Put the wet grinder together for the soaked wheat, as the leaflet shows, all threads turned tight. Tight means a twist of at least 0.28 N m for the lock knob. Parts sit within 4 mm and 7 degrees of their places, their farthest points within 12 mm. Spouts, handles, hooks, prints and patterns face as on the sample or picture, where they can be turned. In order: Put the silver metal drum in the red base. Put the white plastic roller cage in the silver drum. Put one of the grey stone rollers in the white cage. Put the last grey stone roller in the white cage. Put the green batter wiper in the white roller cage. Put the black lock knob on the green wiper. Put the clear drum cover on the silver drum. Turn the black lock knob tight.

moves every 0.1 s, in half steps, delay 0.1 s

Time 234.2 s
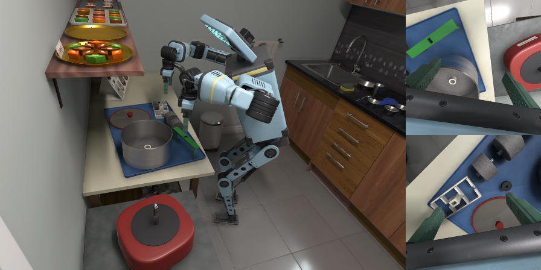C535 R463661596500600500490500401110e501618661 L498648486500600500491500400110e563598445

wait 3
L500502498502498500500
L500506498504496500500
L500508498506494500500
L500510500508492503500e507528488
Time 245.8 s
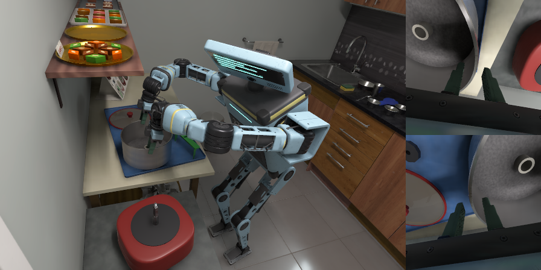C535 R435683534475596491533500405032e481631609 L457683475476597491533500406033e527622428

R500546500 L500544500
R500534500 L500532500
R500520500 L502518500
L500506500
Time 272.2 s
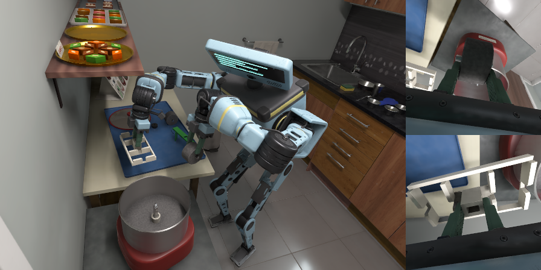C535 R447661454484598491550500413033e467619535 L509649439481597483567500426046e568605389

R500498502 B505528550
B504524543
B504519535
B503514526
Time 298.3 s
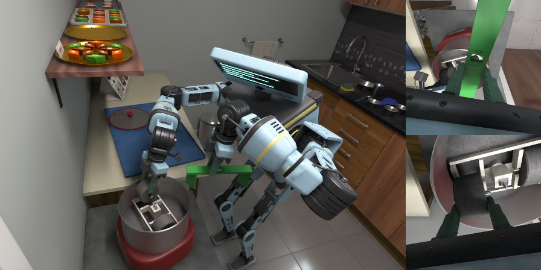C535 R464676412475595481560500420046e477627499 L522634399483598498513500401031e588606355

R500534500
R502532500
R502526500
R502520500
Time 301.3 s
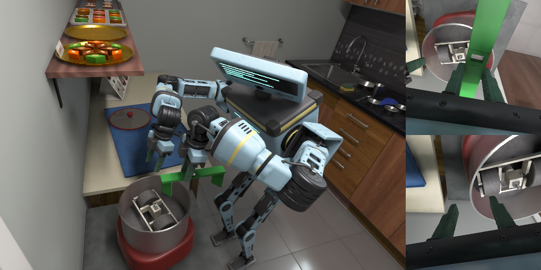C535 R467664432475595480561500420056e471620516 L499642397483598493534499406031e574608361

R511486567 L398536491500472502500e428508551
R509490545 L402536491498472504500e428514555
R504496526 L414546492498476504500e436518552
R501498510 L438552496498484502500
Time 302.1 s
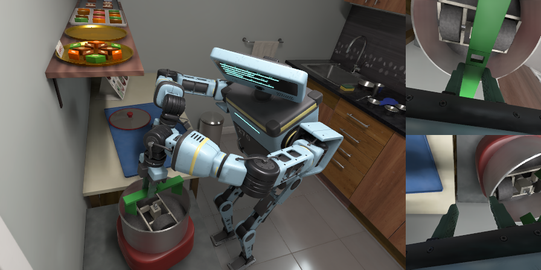C535 R470661445475595481561500420056e468619530 L470662395484598488558500419031e552616377

L502562500
L500548502
L500528502
hold
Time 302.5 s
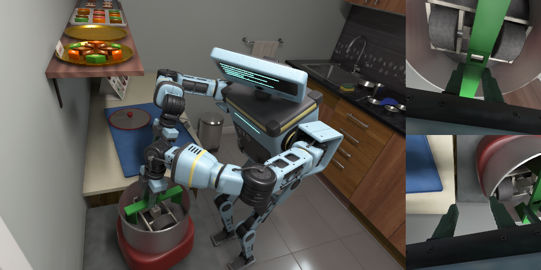C535 R470661445475595481561500420056e468619530 L470675394484598488558500419031e552623375

L500500500
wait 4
L502500502
Le498492502
hold
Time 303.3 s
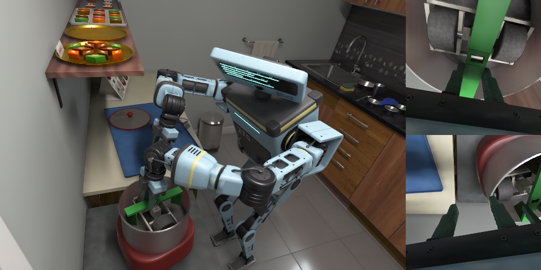C535 R470661445475595481561500420056e468619530 L470676395484598488558500419031e552624375

hold
hold
L500506504
L502514506
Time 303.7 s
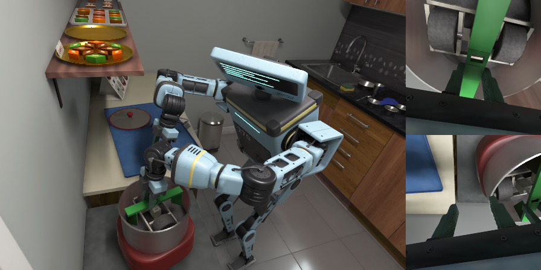C535 R470661445475595481561500420056e468619530 L470676395484598488558500419031e552623375

L502518506498498500500
L502518502
L502518502500500500500
L500518500
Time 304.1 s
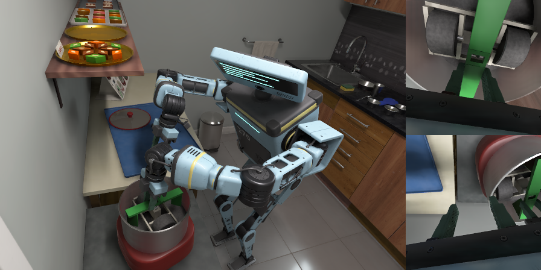C535 R470661445475595481561500420056e468619530 L470680396484598487559499419031e551625376

L500516500
L500516500
L500516500
L502516500
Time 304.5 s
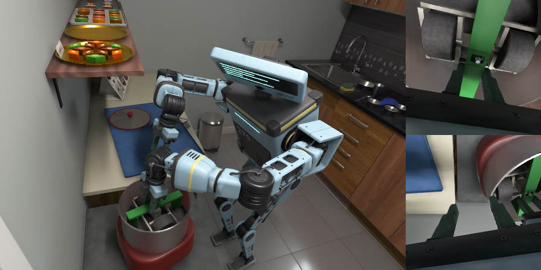C535 R470661445475595481561500420056e468619530 L470683396484598487559499419031e551627375

hold
L502516500
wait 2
L500508498
L498500496
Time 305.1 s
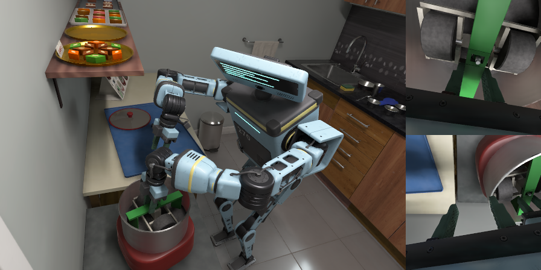C535 R470661446475595481561500420056e468619530 L470684396483598488559500419031e551627375

L498498496
hold
L500502502
L500508502
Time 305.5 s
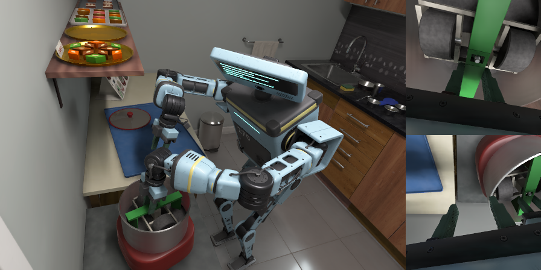C535 R470661445475595481561500420056e468619530 L470684395484598487559499419031e551627375

L500512500
L500510500
L500506500
hold
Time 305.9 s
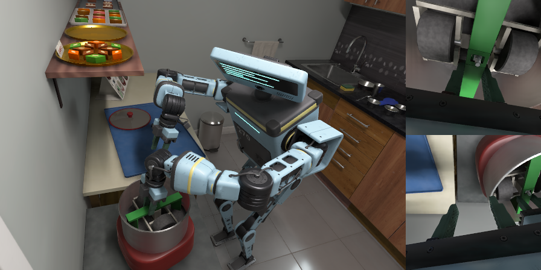C535 R470661445475595481561500420056e468619530 L470686395484598488559499419031e551628376

hold
L500502500500500500515
hold
hold
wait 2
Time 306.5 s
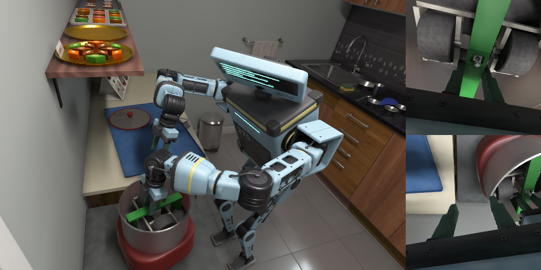C535 R470661445475595481561500420056e468619530 L470686395484598488559500419032e551629376

hold
L500500500
hold
hold
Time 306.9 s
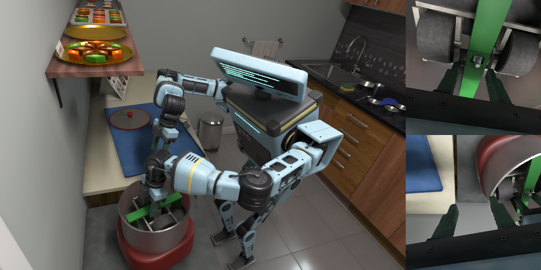C535 R470661445475595481561500420056e468619530 L470686395484598488559500419046e551629376

hold
R492506501500500502500 L500490500
R476518504498500504500 L500474500
R459530509496500506500 L500452500e502470500
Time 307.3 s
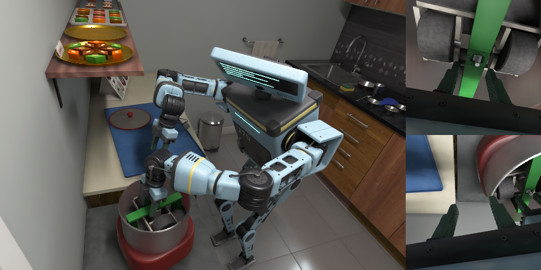C535 R468662446474595480561500420056e468619531 L470685395484598488559500419046e551628375

R445540512493502510500 L500434500e502460502
R445540514493502510500 L499430508
R457532511493502508500 L500442524502500496500
R474518506 L504462532504498494503
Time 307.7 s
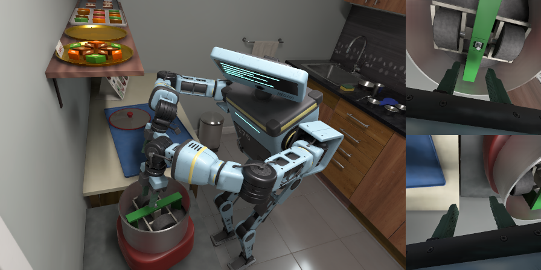C535 R459669448469592477560501420056e467624536 L470673396484598488559500419046e551621376

R490508501 L504478530504498494500
L502490522
L501498512502500498500
hold
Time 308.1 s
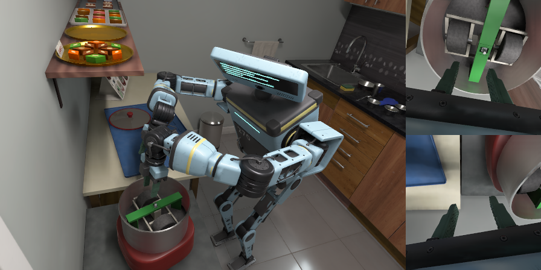C535 R455671448467591476559500419056e467625538 L471667402487599490559500420049e549619379

R500500500
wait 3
B500499498
B500495493
B500490485
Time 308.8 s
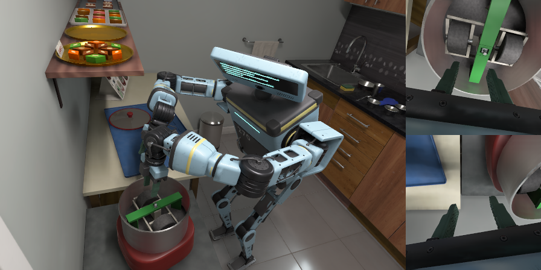C535 R455671449467591476559500419056e467625538 L471667403488599491559500419049e549619379

B500485477
B500480469
B500475462
B500472456
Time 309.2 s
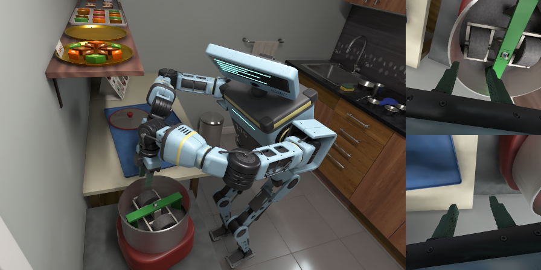C535 R451671460466591478555500416056e467625551 L464667413487599491555500417049e539619388

B500469451
B499466447
B499464444
B499463443
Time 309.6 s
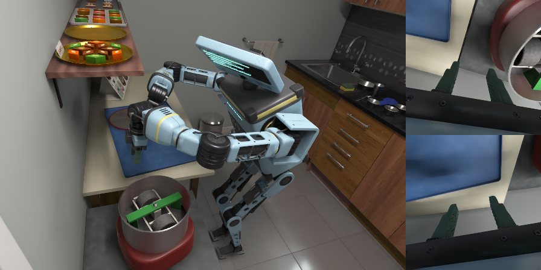C535 R441671496463591483541500409056e471625581 L446667447486599494541500409049e518619409

B499463442
B499463443
B499465444
B500466447
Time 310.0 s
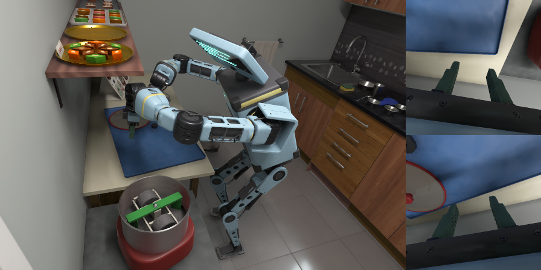C535 R436671537460591490525500403056e481625616 L433667488485599496525500403049e497619438

B500469451
B500472457
B500476463
B500480469
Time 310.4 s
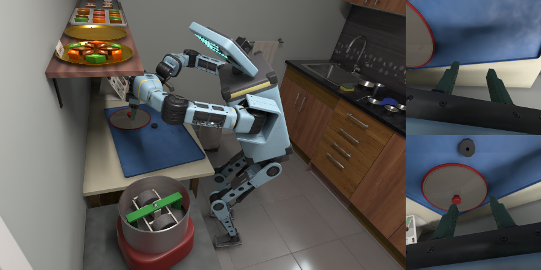C535 R438671572459591496510500401056e493625643 L428667525485599498510500401049e484619465

B500485476
B500490484
B500496493
hold
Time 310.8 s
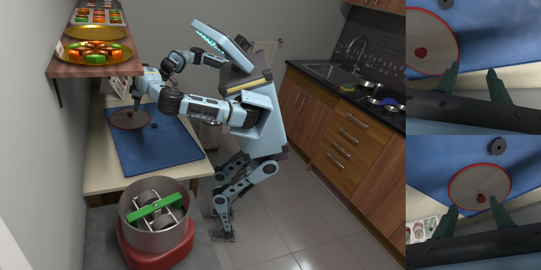C535 R441671590459591499503500400056e502625657 L428667544484599499503500400049e478619480

hold
hold
hold
R509494515 L509512513500500498500
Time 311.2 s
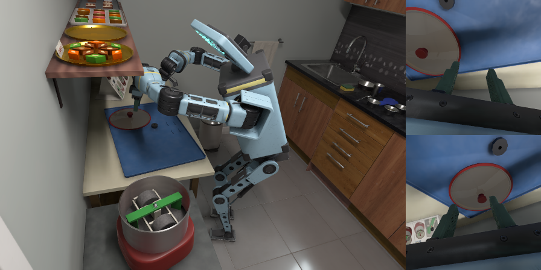C535 R441671590459591499503500400056e502625657 L428667543484599499503500400049e478619480

R520488529 L520526523500500496500
R531482546 L531540538501500492500
R540478559 L541550551501500490500
R542476563 L548560559501500490500
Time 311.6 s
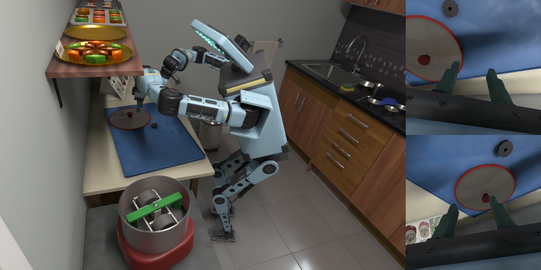C535 R445669596459591499503500400056e506625662 L431672548488599500503500400049e478622482

R538478557 L552564564501500490500
R529484544 L552564564501498488500e503532548
R520488529 L548566559501498488500e505532550
R509494515 L535566545501500492500
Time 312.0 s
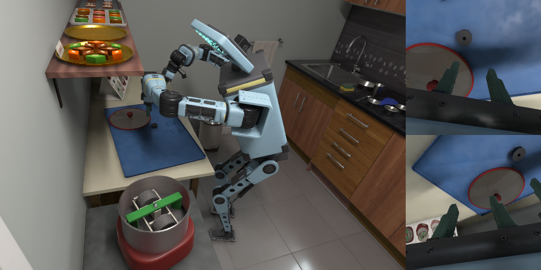C535 R453665608459591499503500400056e516624673 L442685561496600500503500400049e478629492

L522564526
L509552509500500498500
L502536502
R500500500 L500518500
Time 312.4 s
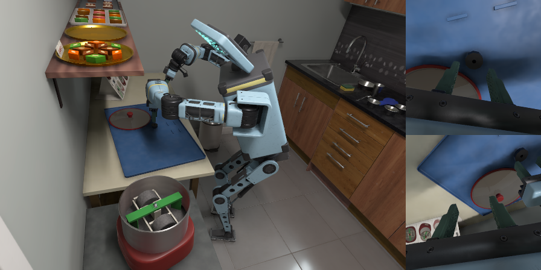C535 R454664609459591499503500400056e518623674 L447699568500600500504500400049e479637498

hold
L500500500
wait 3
L500500498
R498502498 L498500498
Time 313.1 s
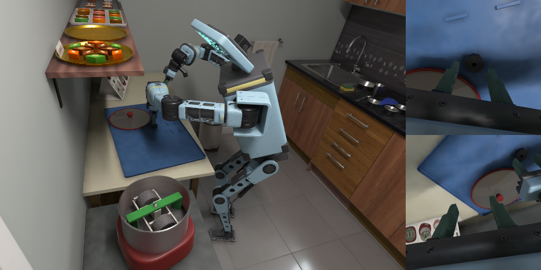C535 R454664609459591499503500400056e517623674 L447701568500600500504500400049e479638498

hold
hold
hold
L500516498
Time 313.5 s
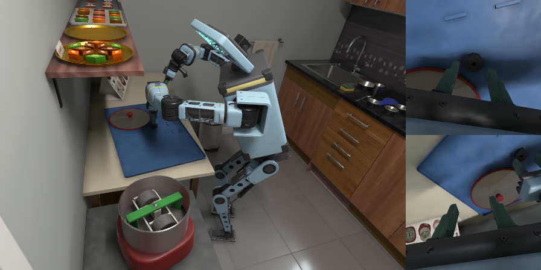C535 R454664609459591499503500400056e517623674 L447701568500600500504500400049e479638498

L500532498500498500500
L498538498
L500534500500498500500
L500532500
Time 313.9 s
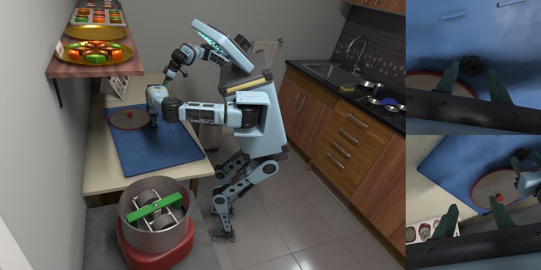C535 R454664609459591499503500400056e517623674 L447705567500600500504500400049e479641498

L500526500
L500516500
hold
hold
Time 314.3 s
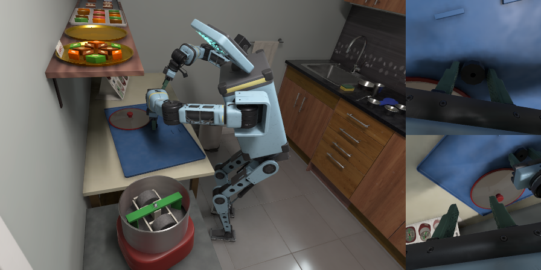C535 R454664609459591499503500400056e517623674 L447712567500600500505500400049e480644499

hold
L500500500500500500478
hold
hold
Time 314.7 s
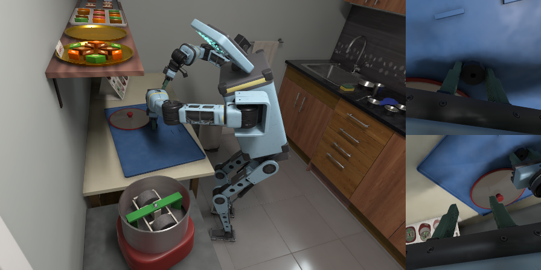C535 R454664609459591499503500400056e517623674 L447712567500600500505500400038e480644499

hold
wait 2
L500490500e496488500
L500474500e496478496
L500454500
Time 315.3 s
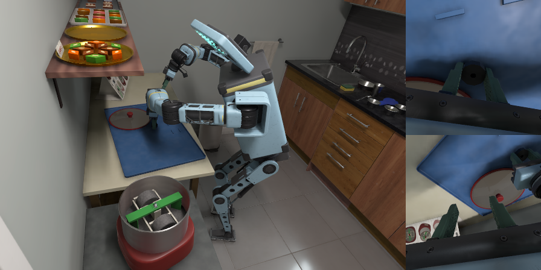C535 R454664609459591499503500400056e517623674 L447710567500600500505500400037e480643499

L500434500
L500424498
L500420498
R492502497 L509424487e496456478
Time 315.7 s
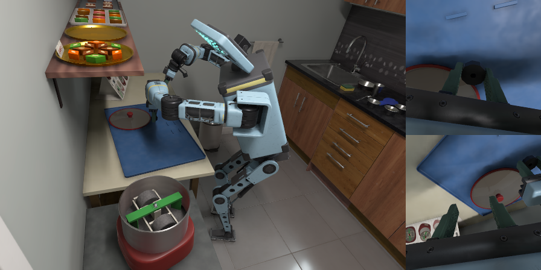C535 R454664609459591499503500400056e517623674 L447698567500600500505500400037e479637497

R479508490500500502500 L522432465e493458453
R461518479500500504500 L534446444e495468429
R442524468500502506500 L543462429e498480416
R426528463499502508500 L545472427e504480412
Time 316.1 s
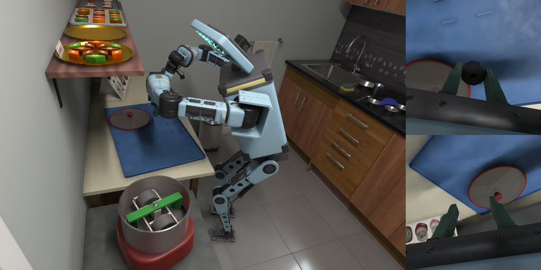C535 R448667606457590499502500400056e514624671 L452683559499600500505500400037e477628488

R421536460501502510500 L543482433
R417534460499500512500 L534484448
R415534458499500510500 L525490464
R413534458499502510500 L513492479
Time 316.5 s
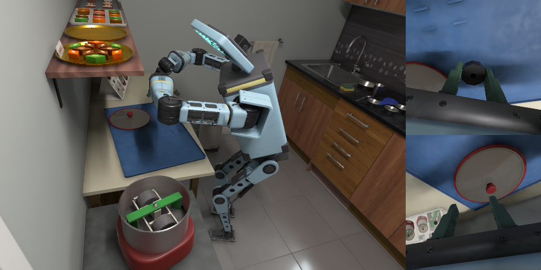C535 R433673599452588499501500400056e505628661 L460679546499600500505500400037e479625472

R413536458499502510500 L507498490
R415536458499502510500
R417534458499502510500
R430538465499500510500
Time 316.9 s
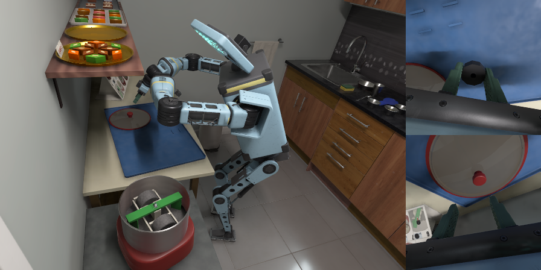C535 R414681590447585500500500400056e496633646 L462678543500600500505500400037e479625469

R456548477499500508500
R477550490
R492540497
R498524498
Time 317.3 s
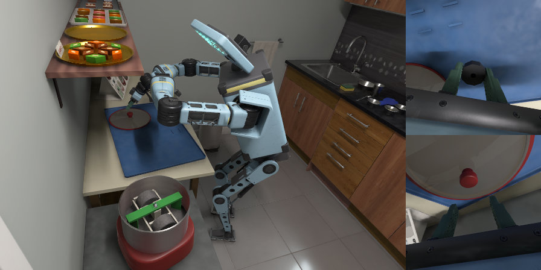C535 R403691585443582500500500400056e492639636 L462678544500600500505500400037e479625469

R500512500
hold
hold
hold
R502516502
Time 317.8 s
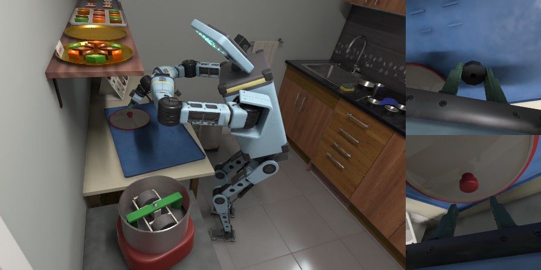C535 R403694585443582500500500400056e492640635 L462678544500600500505500400037e479625469

R504534502500500502500
R502542502
R500538502
R500534500
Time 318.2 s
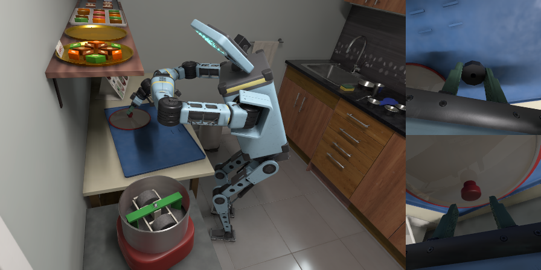C535 R404699585442581500500500400056e493643635 L462678544500600500505500400037e479625469

R502530500
R500518500
R500506500
hold
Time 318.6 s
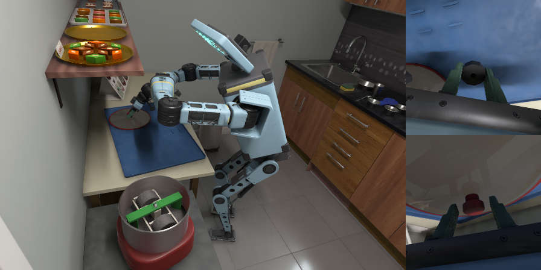C535 R404705585442582500500500400056e493646634 L462678544500600500505500400037e479625469

hold
R500500502500500500472
hold
hold
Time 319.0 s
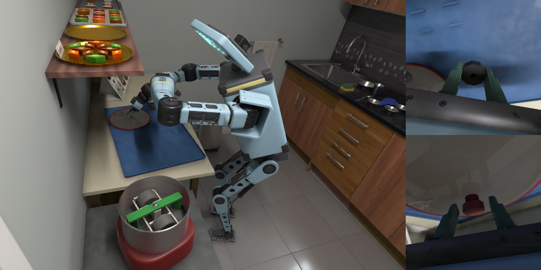C535 R404705585442581500500500400047e493646634 L462678544500600500505500400037e479625469

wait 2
R500500500500500500491
R500496500 L498498500
R500478500 L484490497
R498456500 L468478492
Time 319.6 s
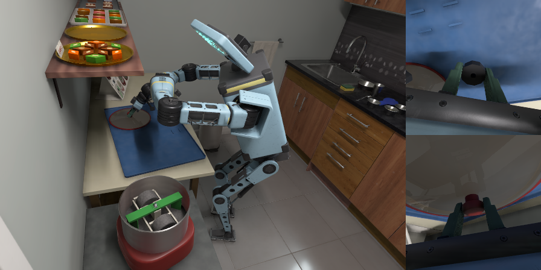C535 R404705585442582500500500400035e493646634 L462678544500600500505500400037e479625469

R498432500 L451466485
R502418498 L439460482
R504406500 L433456481
R512410505 L439460484500502500500
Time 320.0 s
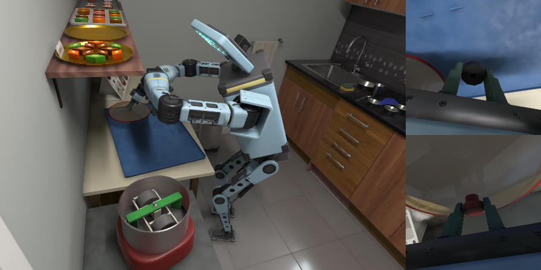C535 R404690585442581500500500400035e492640636 L450670540500600500505500400037e479622469

R533416516 L453468487
R556428526502498500500 L469480490
R576436535 L484490495
R585444540500498500500 L496496500
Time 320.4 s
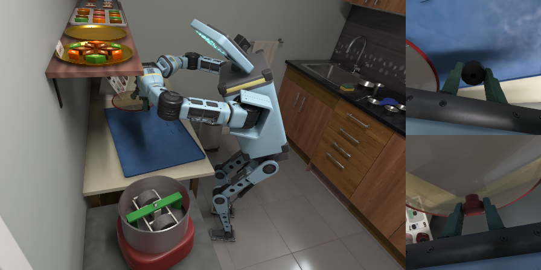C535 R413673589442581500501500400035e495631644 L441664538500600500504500400037e479620471

R589448542
R589450542500498498500
R584454538e548474561
R572458533500498498500e545474549 Le500492500
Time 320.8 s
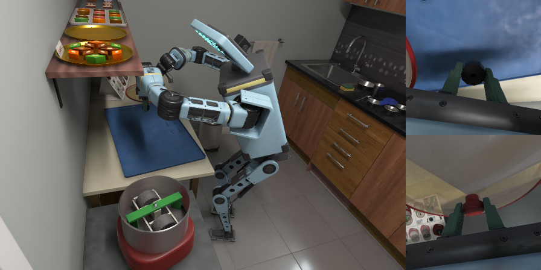C535 R430663597442581499502500400035e504625660 L441664538500600500504500400037e479620471

R554470524
R535478516500498500500
R518492507
hold
